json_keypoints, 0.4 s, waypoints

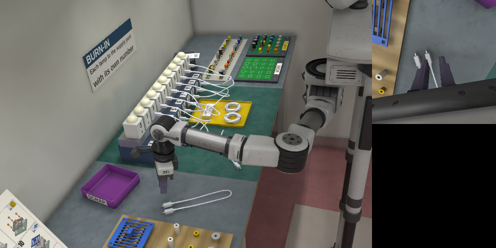R 700 385 71, 15 9 -98, 52 -85 0, 20. Base. Camera 210 1192 926, 35 -75 -56, -93 -34 -13
{"arm": {"points": [682.3, 373.8, 189.5, 689.7, 401.8, 71.4, 710.4, 367.8, 71.4]}, "base": [0.0, 0.0, 0.000]}

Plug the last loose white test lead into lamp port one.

{"arm": {"points": [676.6, 391.1, 183.5, 683.3, 419.2, 65.4, 704.9, 385.8, 65.4]}, "base": [0.2, 0.0, 0.000]}
